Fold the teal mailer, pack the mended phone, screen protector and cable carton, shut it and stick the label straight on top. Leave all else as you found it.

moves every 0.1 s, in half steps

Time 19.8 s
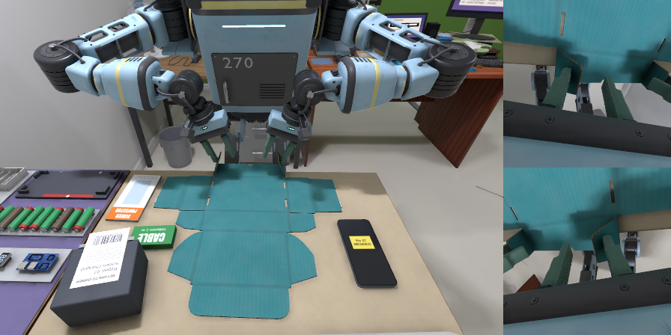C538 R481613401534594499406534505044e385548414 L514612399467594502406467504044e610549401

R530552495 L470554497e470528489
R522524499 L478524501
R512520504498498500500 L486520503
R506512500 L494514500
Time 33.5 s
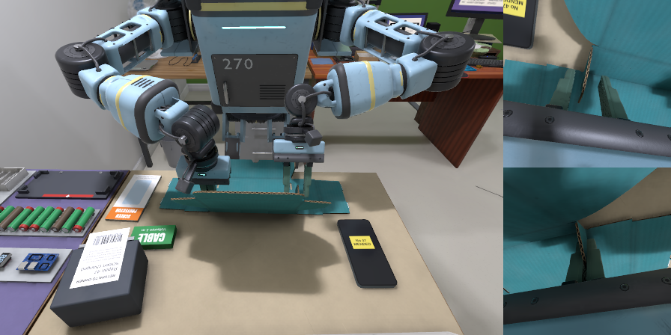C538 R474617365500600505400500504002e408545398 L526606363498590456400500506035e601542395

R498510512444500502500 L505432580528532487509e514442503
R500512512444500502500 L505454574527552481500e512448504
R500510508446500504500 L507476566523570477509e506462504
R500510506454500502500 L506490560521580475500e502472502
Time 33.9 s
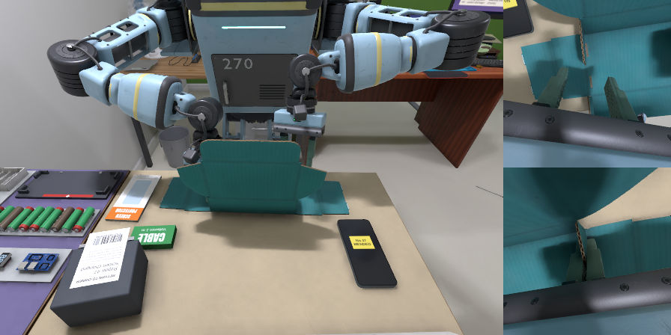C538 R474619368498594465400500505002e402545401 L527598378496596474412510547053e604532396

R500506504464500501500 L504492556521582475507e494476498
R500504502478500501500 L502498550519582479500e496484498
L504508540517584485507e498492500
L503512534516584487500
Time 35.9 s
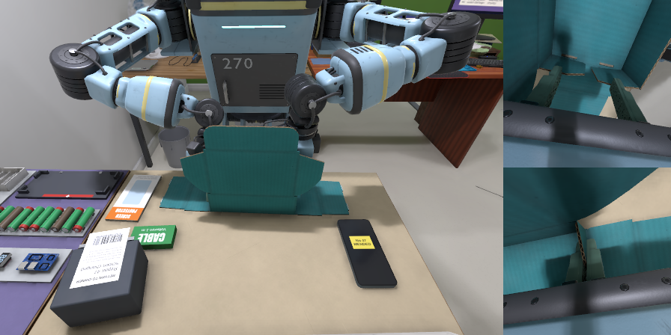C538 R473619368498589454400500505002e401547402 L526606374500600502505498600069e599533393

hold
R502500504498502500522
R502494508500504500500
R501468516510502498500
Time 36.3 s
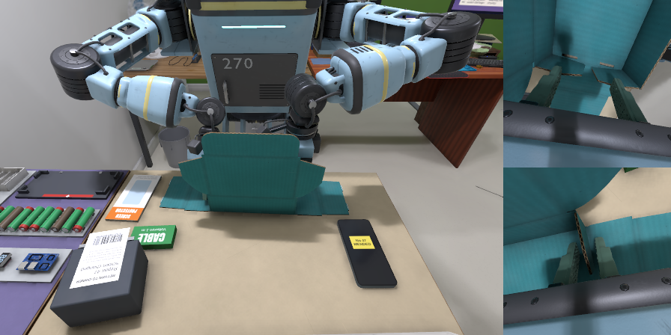C538 R474618370497589455400500506024e402547402 L527606374500600501505499600069e599533393

R501438520518500497500e488456498
R501424522522500499500e492446496 L502520504
R495428522524500499486e488452502 L502522504
R461452528524500499500e457468524
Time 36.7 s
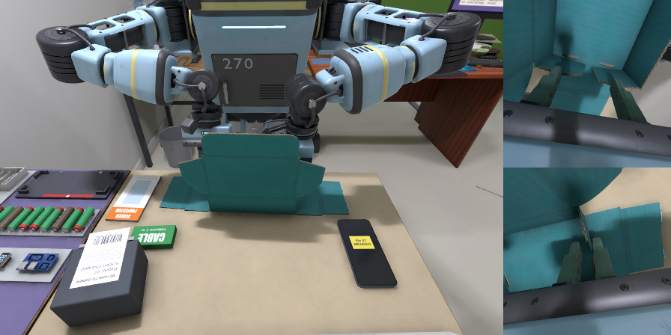C538 R473603374498595469400500506011e399538402 L526606374500600501505499600069e599533393

R421482531522500499482e426482547 L502524504498500500492
R399502532524500499500e414492561
R399512526524500499500e420496565 L502522506500500498491
R401524518526500499500
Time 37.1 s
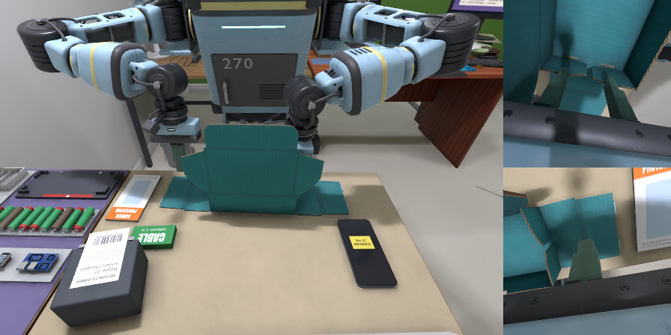C538 R452604381499599486400500506000e383535414 L526607374500600500505500600052e599533393

R404540510526500499500 L504520506
R422562505522500499500
R444578502514500499500 L504520506500498500500
R468572499
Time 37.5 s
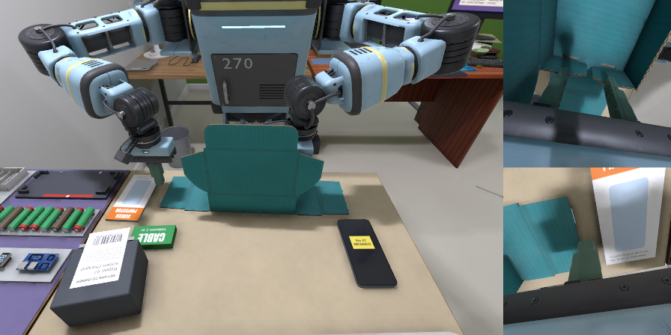C538 R436618382500600500400500506000e375540423 L526607374500600500505500600051e599533393

R490554498e502516500
R504530498
R512510498
R518502497
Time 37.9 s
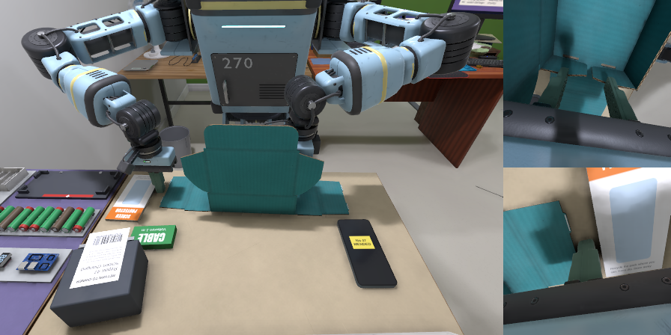C538 R437623382500600500400500506000e376543422 L526607374500600500505500600052e599533393

R520502497
R514504499
hold
hold
R508504500
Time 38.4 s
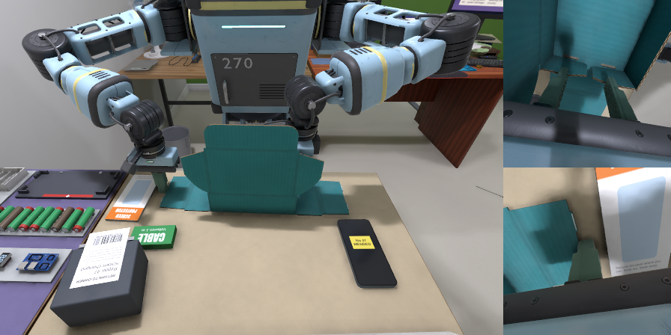C538 R438623382499600500400499506000e377543421 L526607374500600500505500600051e599533393

R510504500
hold
hold
R508496500
R508488500498500496500
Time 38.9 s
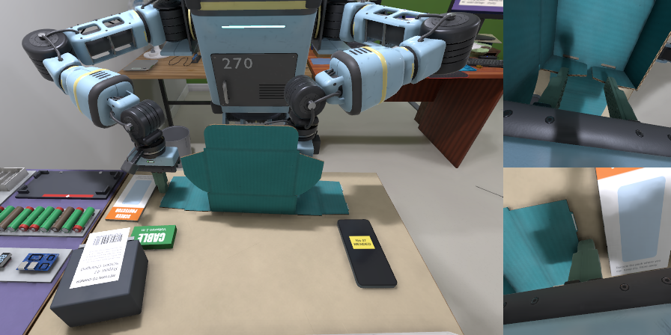C538 R438622382499600500400499506000e377543421 L526607374500600500505500600051e599533393

R508476500494500490500
R510468500491500482500
R514464499491502472500
R516462499489502464500
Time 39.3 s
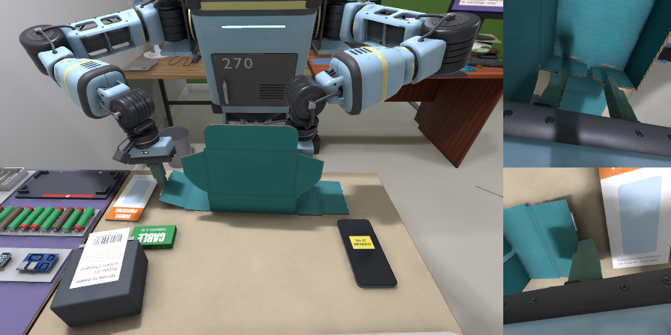C538 R440616382513599494401514507000e372541426 L526607374500600500505500600051e599533393

R522456499486502458500
R530452499484502455500
R540450498482504455500
R546450496482506457512
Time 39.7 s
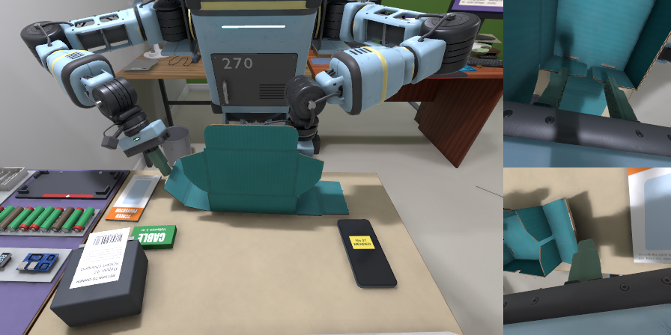C538 R446606381543588481411544506000e365541439 L527607374500600500505500600051e599533393

R554458496487506464500e489496520
R558468496491504472527
R564482496495502480500
R566494495500500488527
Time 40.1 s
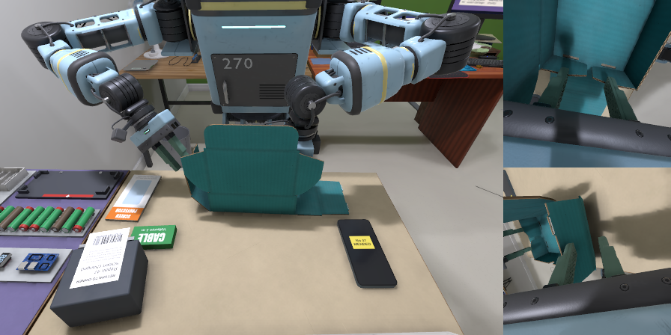C538 R458600381557578475420560505039e365541439 L527607374500600500505500600051e599533393

R566506495502500494500
R566514495500500498522
R562524496
R556528496500500500506
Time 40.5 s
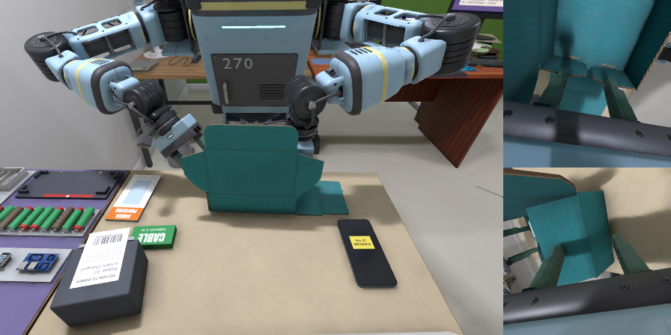C538 R472604380559577475421562505072e371546429 L527607374500600500505500600051e599533393

R538526499500500502500e527514467
R524516503500498506486
R518516503503498518500
R516520501503500530480
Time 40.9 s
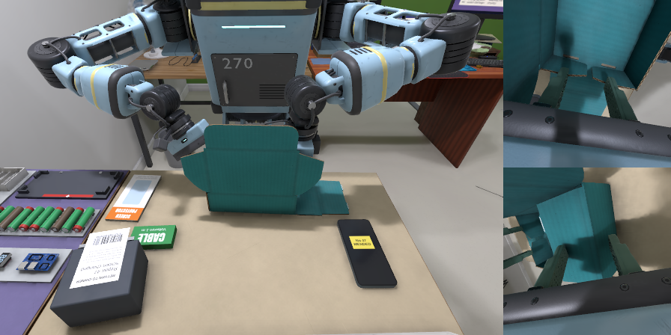C538 R477607380552582476417555505052e377548422 L527607374500600500505500600051e599533393

R510526500503500538500
R504530498504500544497
R500536498502500546500
R500540500502500544497e568492445
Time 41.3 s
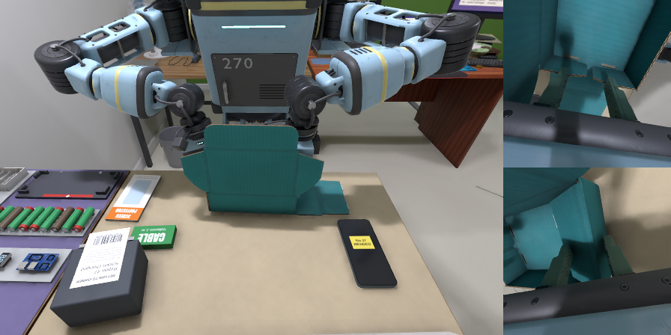C538 R478613380525594477404527506043e388547411 L527607374500600500505500600051e599533393

R496538500503500538500
R496536498503500532495
R494528498503500526500
R492518498501500520493
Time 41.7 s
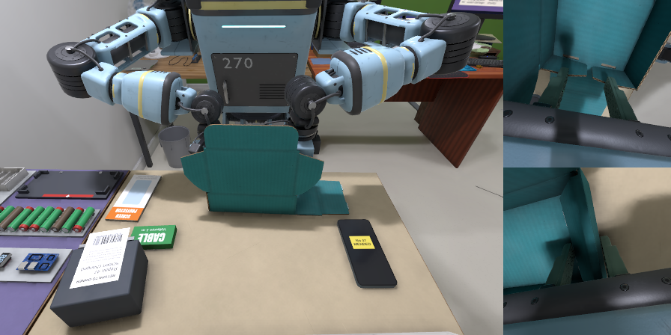C538 R477619380504598479400505506033e400547403 L527607374500600500505500600051e599533393

R488508500501500514500
R490502500500500508490
R486498501502500504487
R484496501500500502490
